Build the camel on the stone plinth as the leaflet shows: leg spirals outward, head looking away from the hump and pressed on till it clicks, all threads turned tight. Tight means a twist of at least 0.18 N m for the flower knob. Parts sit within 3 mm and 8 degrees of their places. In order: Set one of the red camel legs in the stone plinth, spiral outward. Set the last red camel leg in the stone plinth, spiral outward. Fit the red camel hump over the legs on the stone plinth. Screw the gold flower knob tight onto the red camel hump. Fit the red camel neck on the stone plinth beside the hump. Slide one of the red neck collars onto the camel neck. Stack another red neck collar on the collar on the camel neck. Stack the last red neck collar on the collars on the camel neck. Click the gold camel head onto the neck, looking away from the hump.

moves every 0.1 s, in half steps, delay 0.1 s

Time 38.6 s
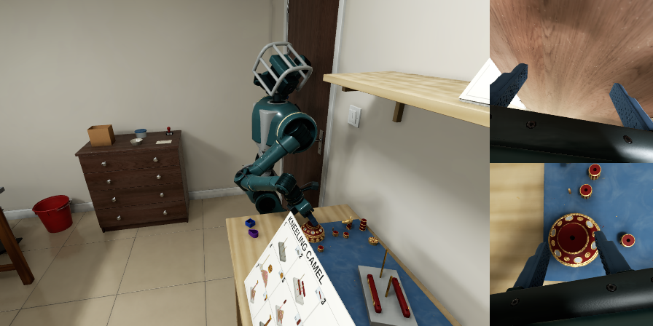C525 R565665469550585518533500406060e500644519 L564585705577555532537502407110e580531646

R510534503500500500460
R502522501500500500460
R500506500500500500460
R500500500499500502460
R500502500499500502490
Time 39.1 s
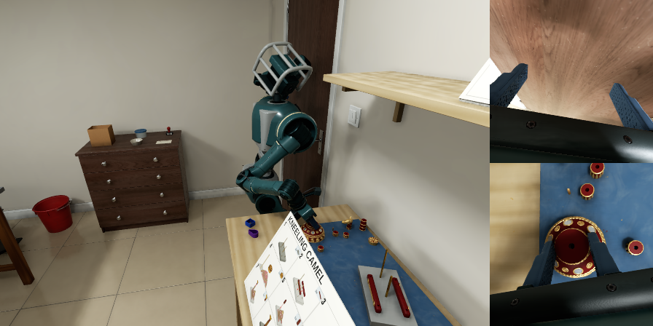C525 R566670469550585518533500406043e501645520 L564585705577555532537502407110e580531646

R500502500500500500490
R500498500500500500490
R501482498
R505464494500502500500
R510456477500508500500
R519452459500512500500e508496448
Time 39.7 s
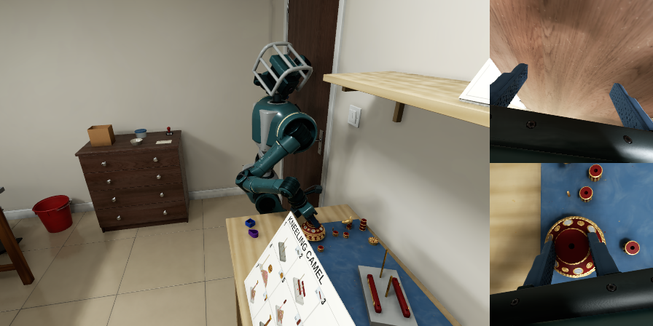C525 R567665468550585517532501405043e500644516 L564585705577555532537502407110e580531646

R529446441501518498500
R536438426500524500500
R540432417498526499500
R543428414498528499500
R541426413500528500500e535466410
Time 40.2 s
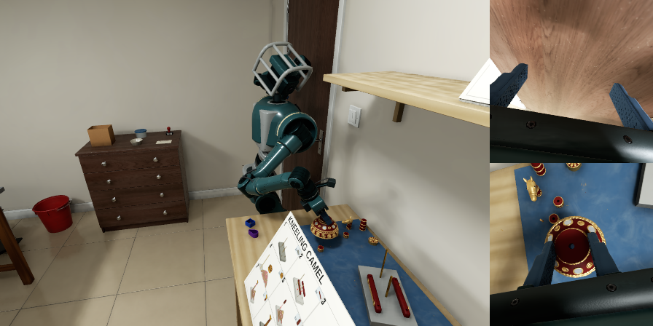C525 R576649449552585507512500401043e506638493 L564585705577555532537502407110e580531646

R542426411500528500500
R544430409498528499500
R543436407498530499500
R545448401498530499500
R550462394498530499500e574472436
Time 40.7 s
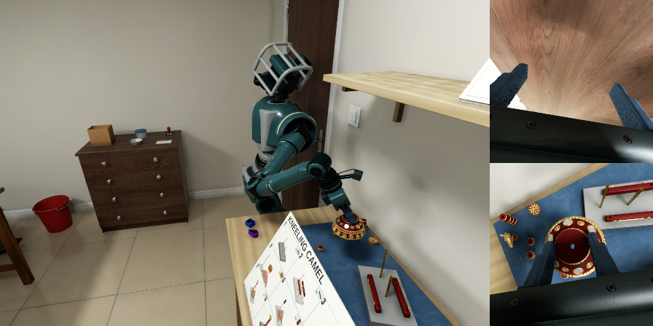C525 R587631424552585493485501401043e518625471 L564585705577555532537502407110e580531646

R550478392498530499500e580480444
R548492395500528500500e577482454
R539508409500526500500e567488467
R533520426497524500500e549494480
R522544446497522500500
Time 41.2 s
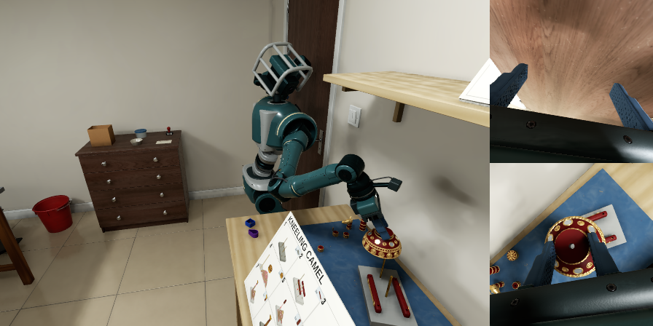C525 R600628398549585480461501408043e537621460 L564585705577555532537502407110e580531646

R514564463498520499500
R506572477500514500500
R501566488500508500500
R500552497
R497536500
